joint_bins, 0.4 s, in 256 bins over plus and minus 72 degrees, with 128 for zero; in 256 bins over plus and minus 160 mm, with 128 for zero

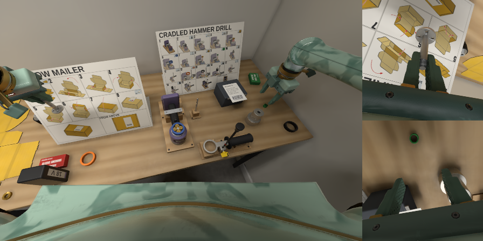R joints 78 56 -85 79 112 -96 -50, 510 -397 101, 0 1 -100, -98 -22 0, 60. L joints 67 91 -62 131 98 -96 97, 391 431 235, 38 18 -91, -44 90 -1, 11. Torso joints 396. Base. Camera 115 -1 557, 51 -1 -86, -1 -100 0

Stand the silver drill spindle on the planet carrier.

119 121 131 102 124 139 105 139 142 98 116 135 134 98 169 0 128 128 128 128
